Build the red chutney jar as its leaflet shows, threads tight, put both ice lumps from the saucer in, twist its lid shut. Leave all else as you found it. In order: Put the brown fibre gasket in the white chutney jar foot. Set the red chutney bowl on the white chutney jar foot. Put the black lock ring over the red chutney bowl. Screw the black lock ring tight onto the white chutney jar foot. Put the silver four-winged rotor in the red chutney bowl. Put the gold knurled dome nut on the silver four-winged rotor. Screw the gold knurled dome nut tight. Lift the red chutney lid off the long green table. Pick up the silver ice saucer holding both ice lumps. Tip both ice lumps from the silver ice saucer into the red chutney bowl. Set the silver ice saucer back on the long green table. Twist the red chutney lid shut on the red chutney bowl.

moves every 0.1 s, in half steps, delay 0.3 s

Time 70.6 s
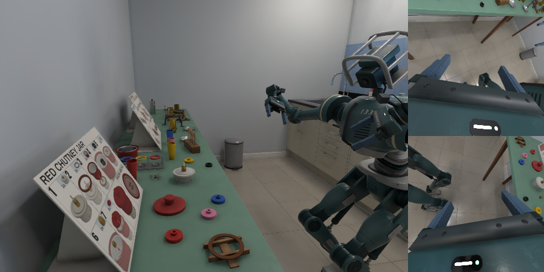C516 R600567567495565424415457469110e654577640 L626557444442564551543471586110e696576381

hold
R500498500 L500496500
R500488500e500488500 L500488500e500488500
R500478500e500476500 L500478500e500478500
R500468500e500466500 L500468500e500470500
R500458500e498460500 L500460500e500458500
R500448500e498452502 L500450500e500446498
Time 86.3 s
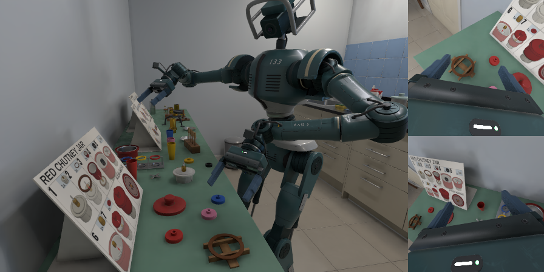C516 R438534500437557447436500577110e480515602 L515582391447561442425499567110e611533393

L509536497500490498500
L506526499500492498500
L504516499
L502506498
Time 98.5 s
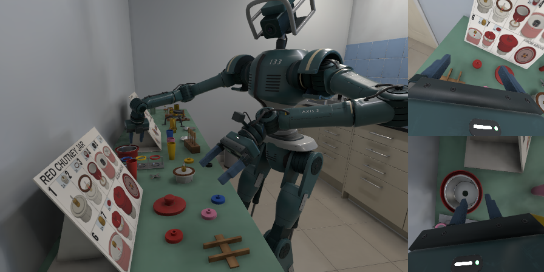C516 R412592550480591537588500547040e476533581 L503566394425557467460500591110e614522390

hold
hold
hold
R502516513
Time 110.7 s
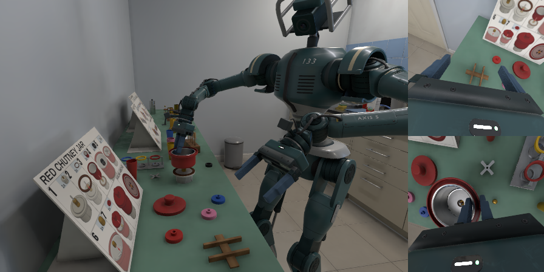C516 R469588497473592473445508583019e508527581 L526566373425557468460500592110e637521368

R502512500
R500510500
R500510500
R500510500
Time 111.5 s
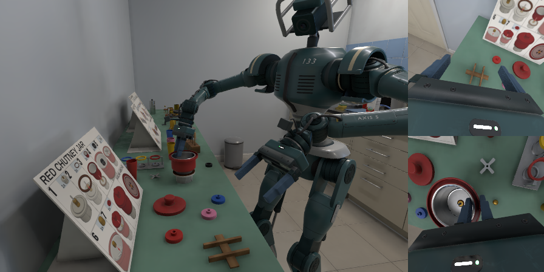C516 R470592497473592473445508583019e508528581 L526566373425557468460500592110e637521368

R500510500
R500510500
R500510500
R500498500
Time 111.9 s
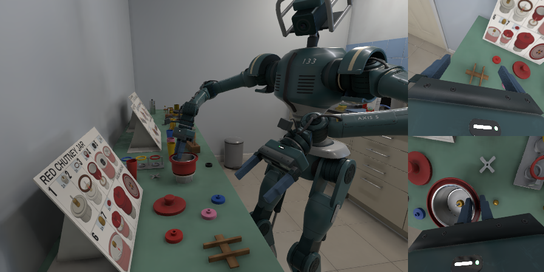C516 R470595497473592473445508583019e508529581 L526566373425557468460500592110e637521368

hold
hold
hold
hold
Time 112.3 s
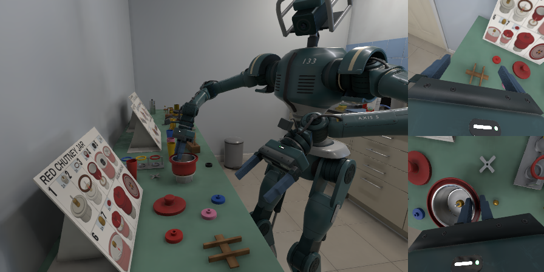C516 R470595497473592473445508583019e508529581 L526566373425557468460500592110e637521368

hold
R500500500500500500517
hold
hold
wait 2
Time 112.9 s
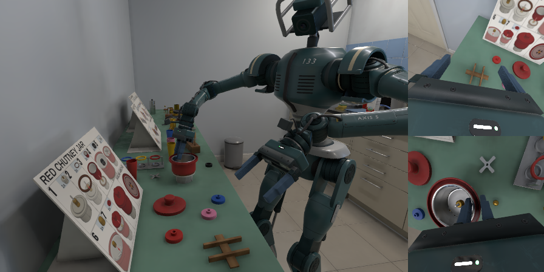C516 R470595497473592473445508583029e508529581 L526566373425557468460500592110e637521368

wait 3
R507474507
R514448513498500502500
R509432506494500511500
R500434490491498519500
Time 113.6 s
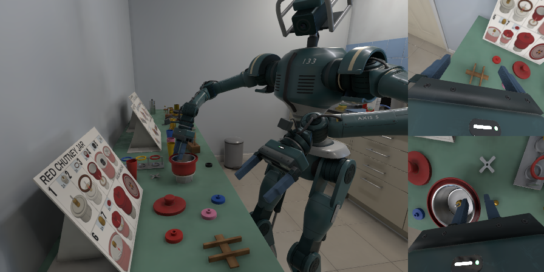C516 R470595497473593473445508583036e508529581 L526566373425557468460500592110e637521368

R488444474485496526500
R482458464483496529500
R479464460482496531500
R479464458482496531500
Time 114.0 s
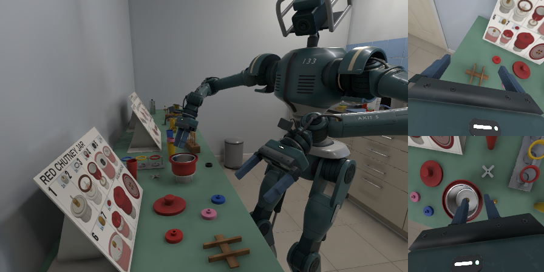C516 R471580496464588468443507582036e509525585 L526566373425557468460500592110e637521368

R482466462483496529500
R485468469485496526500
R488474476488496520500
R489482480491498517500
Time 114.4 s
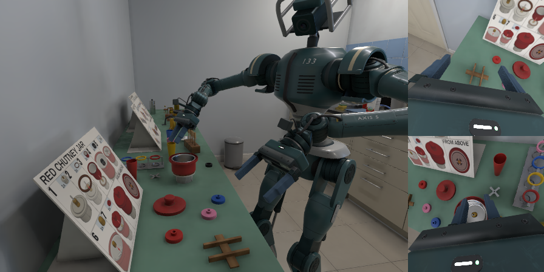C516 R466572487445571455439503579036e510526585 L526566373425557468460500592110e637521368

R493486484492498513500
R494488489494498509500
R497492493497500506500
hold
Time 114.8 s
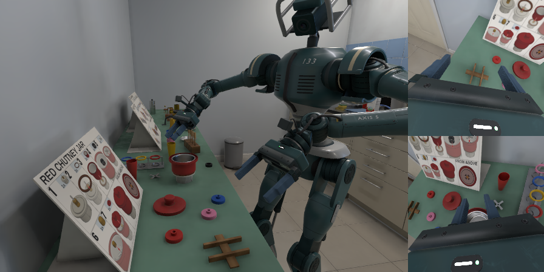C516 R464568483438560449437501578036e510528584 L526566373425557468460500592110e637521368

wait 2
B500499499
B501495495
B501490489
B502484483
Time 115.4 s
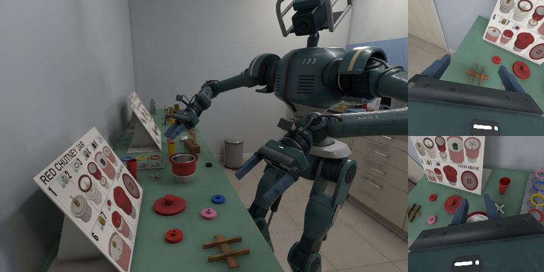C516 R463566482436557448437500578036e510529584 L526566373425557468460500592110e637521368

B502479479
B503474474
B503471470
B503468467
